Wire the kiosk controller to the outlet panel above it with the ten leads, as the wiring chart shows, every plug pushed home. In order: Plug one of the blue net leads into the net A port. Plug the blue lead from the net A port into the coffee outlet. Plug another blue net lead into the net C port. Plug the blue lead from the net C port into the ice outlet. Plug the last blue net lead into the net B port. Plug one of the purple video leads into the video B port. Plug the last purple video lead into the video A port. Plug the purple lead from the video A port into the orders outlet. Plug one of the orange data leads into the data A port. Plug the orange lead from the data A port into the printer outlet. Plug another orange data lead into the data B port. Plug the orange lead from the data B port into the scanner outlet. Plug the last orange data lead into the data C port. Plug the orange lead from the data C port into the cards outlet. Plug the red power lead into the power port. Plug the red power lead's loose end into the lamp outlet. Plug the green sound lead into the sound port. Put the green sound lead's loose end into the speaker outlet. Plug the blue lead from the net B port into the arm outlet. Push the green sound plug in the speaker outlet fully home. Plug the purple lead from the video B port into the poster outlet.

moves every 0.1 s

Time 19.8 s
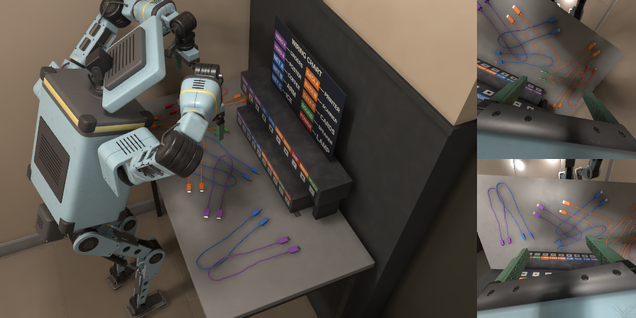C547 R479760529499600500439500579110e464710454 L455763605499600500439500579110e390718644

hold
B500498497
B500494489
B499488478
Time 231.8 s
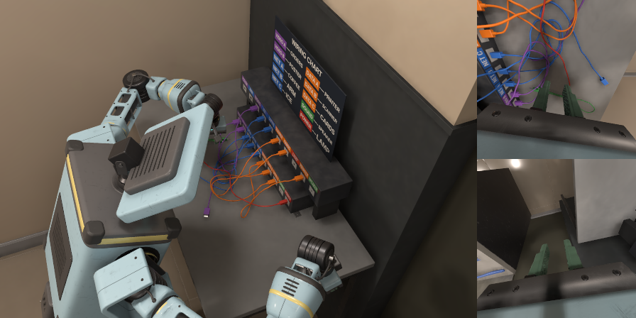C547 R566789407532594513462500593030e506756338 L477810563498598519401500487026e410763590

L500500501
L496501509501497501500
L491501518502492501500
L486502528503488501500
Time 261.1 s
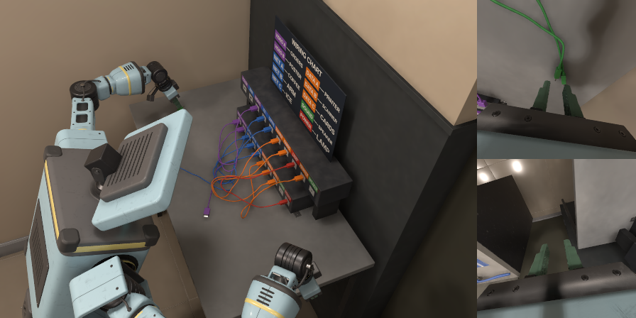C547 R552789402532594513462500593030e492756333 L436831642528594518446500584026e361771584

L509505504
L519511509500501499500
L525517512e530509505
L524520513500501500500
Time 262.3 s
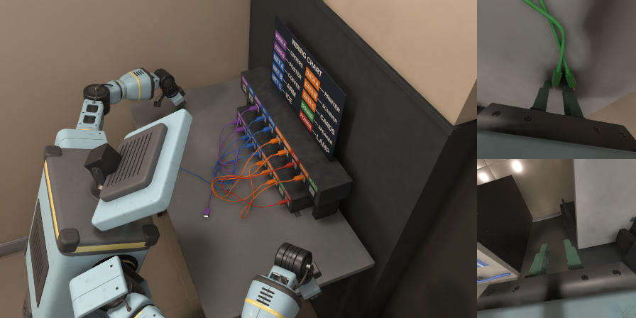C547 R552789402532594513462500593030e492756333 L441843647529594518448500585026e371776585

L488500492
L490500492
L492500492
L494500491
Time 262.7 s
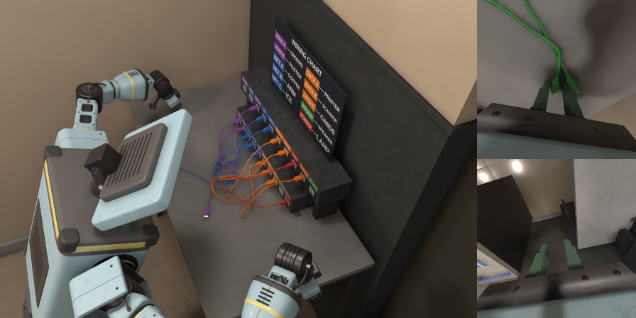C547 R552789402532594513462500593030e492756333 L436843643529594518447500585026e364774584

L497500494
hold
hold
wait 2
L500500500500500500474
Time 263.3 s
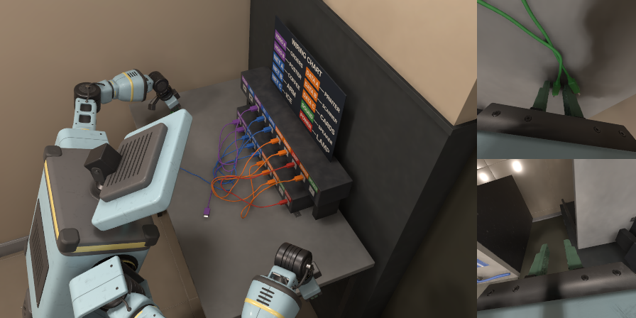C547 R552789402532594513462500593030e492756333 L436843642529594518447500585026e363773584

hold
hold
hold
hold
hold
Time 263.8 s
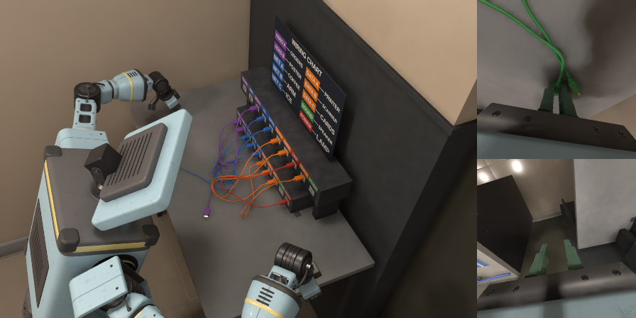C547 R552789402532594513462500593030e492756333 L436843642529594518447500585011e363773584

L500488500
L500475498
L500464489
L500463477500501500500
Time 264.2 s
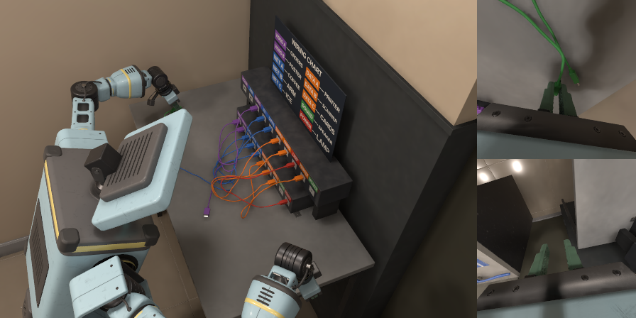C547 R552789402532594513462500593030e492756333 L436834640529594518447500585011e360771584

L501472463
L503485452500501499500
L504492446500502499500
L505493445
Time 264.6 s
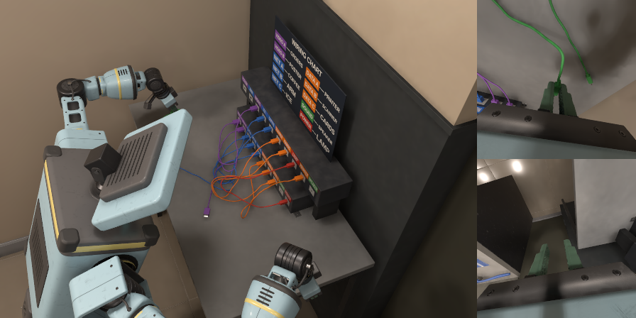C547 R552789402532594513462500593030e492756333 L437825621531593518449500586011e350766580

L507493445500502500500
L509493446500502500500e493500498
L512493447499502499500
L515492448499502499500
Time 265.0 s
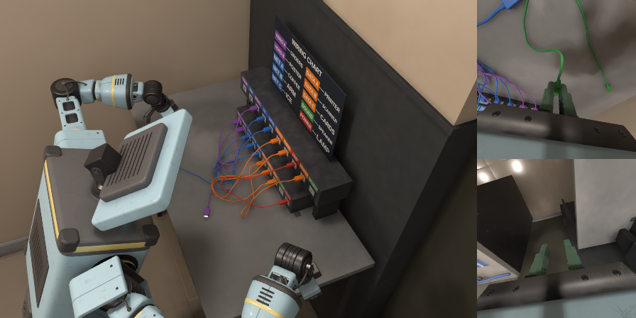C547 R552789402532594513462500593030e492756333 L441821598532593518451500587011e347765579

L518493449499502500500
L522493450500502500500
L526493451500502499500
L528493453500502499500
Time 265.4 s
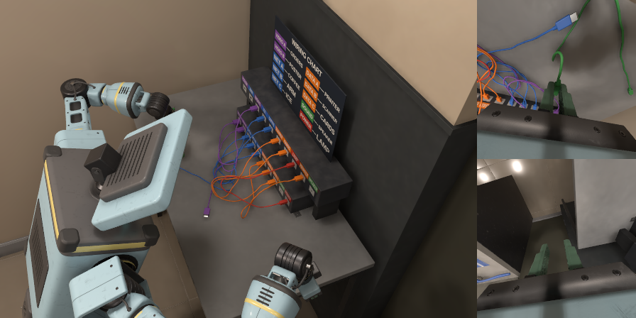C547 R552789402532594513462500593030e492756333 L450818576533593517454500589011e356768583

L532492456
L535492458500502500500e554511509
L538493460500502499500
L539493462500502499500
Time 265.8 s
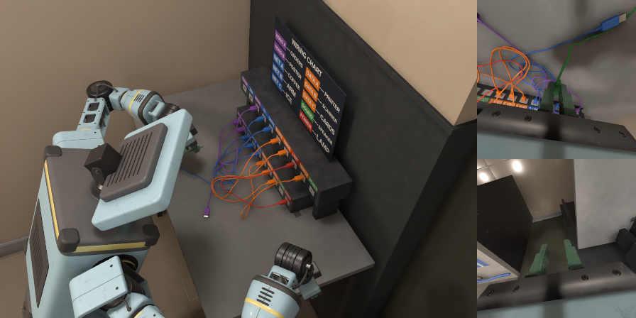C547 R552789402532594513462500593030e492756333 L465815557534593517456500590011e379773586

L541493464
L543492466500501499500
L544493468500502499500
L545494469500502499500e553499483
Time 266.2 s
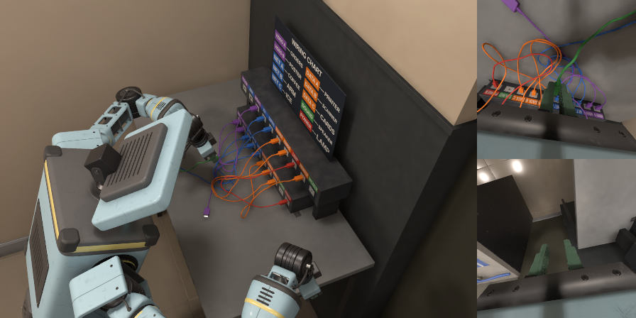C547 R552789402532594513462500593030e492756333 L483812542535592516458500591011e406777582

L546494471
L547493472500501499500
L547494473500502499500
L548493474
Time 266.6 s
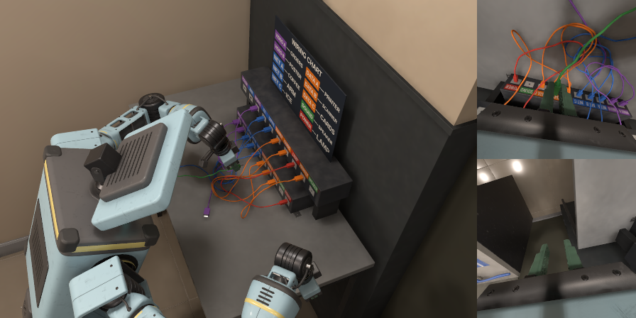C547 R552789402532594513462500593030e492756333 L503809530536592515460500592011e428776571

L548493475500502499500
L547496476
L542507481
L534521487501501499500e520504477
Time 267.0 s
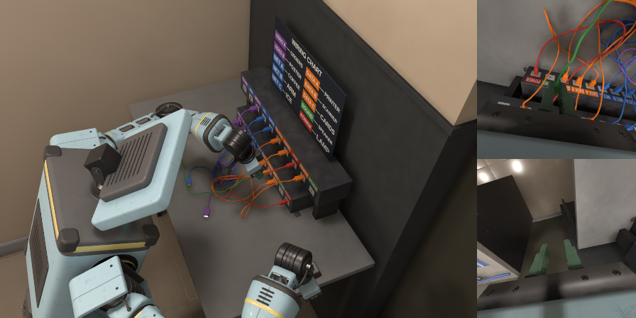C547 R552789402532594513462500593030e492756333 L523809519536592515462500592011e444774557

L522533495
L513538502
L509542505
L508541505
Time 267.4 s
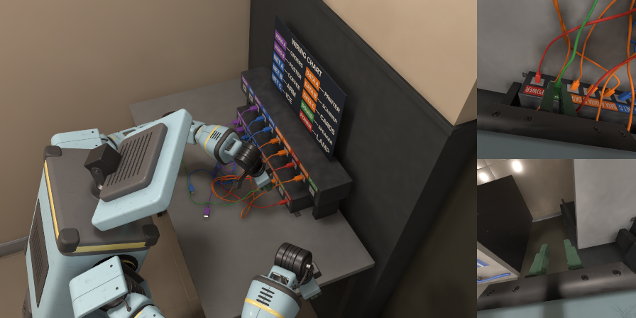C547 R552789402532594513462500593030e492756333 L531824519537592515462500593011e446781552

L508534506
L507524507
L504513505
hold
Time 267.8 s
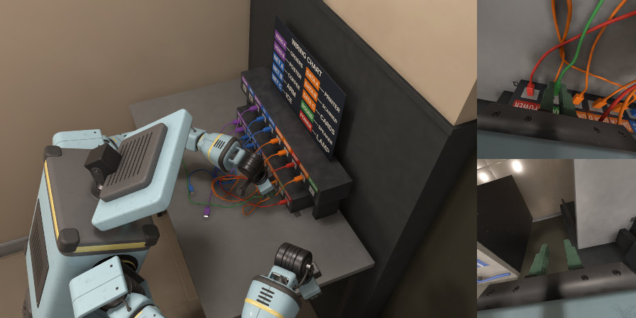C547 R552789402532594513462500593030e492756333 L534835521537592515462500593011e446787551

hold
hold
L502501502
L504502504500499501500
